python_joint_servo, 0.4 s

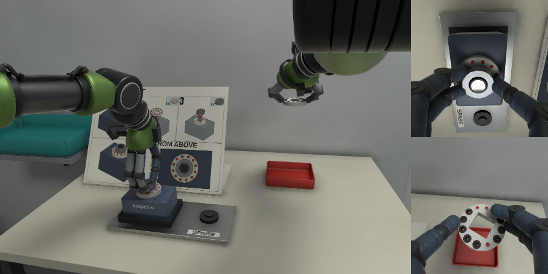R joints 9 23 64 54 -62 36, 766 -228 245, 80 1 -60, 11 -99 12, 44, tips 0 -32 145, 12 22 145, -12 37 147. L joints -17 5 77 -10 -43 -164, 536 95 97, 0 1 -100, 99 -12 0, 27, tips 0 22 144, 12 -22 147, -12 -21 146. Torso joints 836. Base. Camera -17 -187 419, 91 23 -34, 23 -97 -5
right.servo_j([0.154, 0.394, 1.123, 0.949, -1.089, 0.622])
right.gripper.move(0.044)
right.move_thumb(0.000, -0.032, 0.145)
right.move_index(0.012, 0.022, 0.145)
right.move_middle(-0.012, 0.037, 0.147)
left.servo_j([-0.301, 0.081, 1.349, -0.183, -0.752, -2.870])
left.gripper.move(0.027)
left.move_thumb(0.000, 0.022, 0.144)
left.move_index(0.012, -0.022, 0.147)
left.move_middle(-0.012, -0.021, 0.146)
torso.move(0.836)
base.move(0.000, 0.000, 0.000)

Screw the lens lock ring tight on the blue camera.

right.gripper.move(0.029)
right.move_thumb(0.000, -0.022, 0.144)
right.move_index(0.012, 0.021, 0.145)
right.move_middle(-0.012, 0.019, 0.143)
left.servo_j([-0.311, 0.083, 1.347, -0.269, -0.769, -2.720])
left.gripper.move(0.026)
left.move_thumb(0.000, 0.023, 0.144)
left.move_index(0.012, -0.023, 0.147)
left.move_middle(-0.012, -0.022, 0.146)
